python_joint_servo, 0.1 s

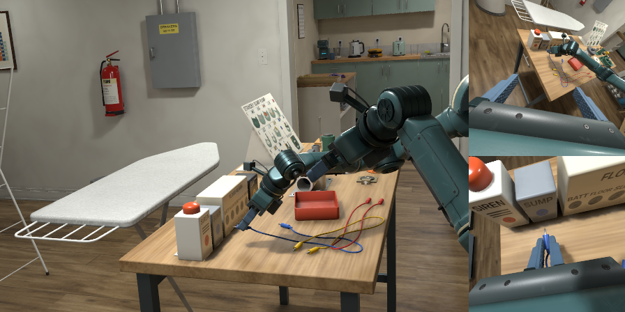R joints 51 36 -52 81 -151 71 50, 646 -282 913, 60 -16 -79, -24 -97 1, 11. L joints 50 48 -22 126 -93 76 17, 435 118 1173, 40 -74 -54, -76 -60 26, 110. Torso joints 430. Base. Camera 521 1094 1415, 10 -97 -22, -99 -8 -7
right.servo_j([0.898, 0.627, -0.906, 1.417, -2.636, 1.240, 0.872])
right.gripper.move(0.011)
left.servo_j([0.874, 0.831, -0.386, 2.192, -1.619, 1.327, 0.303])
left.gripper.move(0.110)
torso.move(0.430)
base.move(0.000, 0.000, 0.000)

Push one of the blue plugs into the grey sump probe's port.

right.servo_j([0.909, 0.613, -0.904, 1.377, -2.625, 1.220, 0.852])
right.gripper.move(0.000)
